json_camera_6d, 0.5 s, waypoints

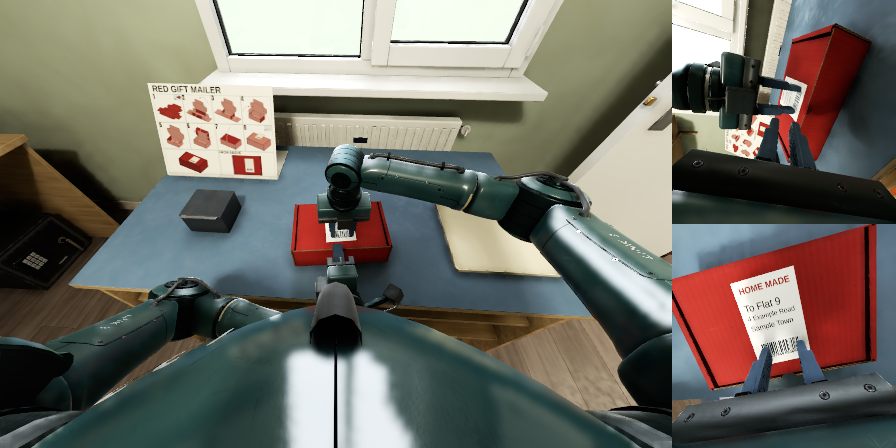R 16 19 563, -1 56 83, 100 -5 4, 35. L 4 63 478, -7 -54 84, 3 84 54, 15. Base. Head 0 50. Camera 532, 0 -64 -77
{"right": {"position": [0.016, 0.019, 0.563], "rotation": [-0.061, -0.826, 0.560, 0.998, -0.047, 0.039], "gripper": 0.035}, "left": {"position": [0.004, 0.063, 0.478], "rotation": [0.997, -0.057, 0.042, 0.025, 0.839, 0.544], "gripper": 0.015}, "base": [0.000, 0.000, 0.000], "head": [-0.001, 0.871]}

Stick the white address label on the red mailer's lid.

{"right": {"position": [0.094, -0.011, 0.522], "rotation": [-0.042, -0.863, 0.503, 0.997, 0.000, 0.083], "gripper": 0.060}, "left": {"position": [-0.118, 0.025, 0.470], "rotation": [0.998, -0.056, 0.042, 0.053, 0.997, 0.057], "gripper": 0.040}, "base": [0.000, 0.000, 0.000], "head": [-0.003, 0.871]}
